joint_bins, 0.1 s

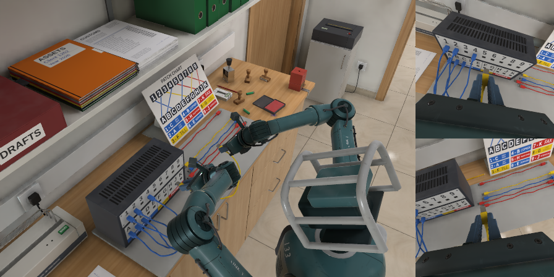R joints 130 60 -116 120 -107 70 67, 509 -262 245, 67 -5 -74, -7 -100 1, 14. L joints 127 2 -114 97 -105 72 104, 525 -38 238, 75 8 -66, 10 -100 0, 14. Torso joints 403. Base. Camera 14 575 1150, 42 -62 -66, -83 -56 0

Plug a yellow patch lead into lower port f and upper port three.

126 128 128 128 126 125 127 0 118 127 124 123 124 122 125 0 128 128 128 128
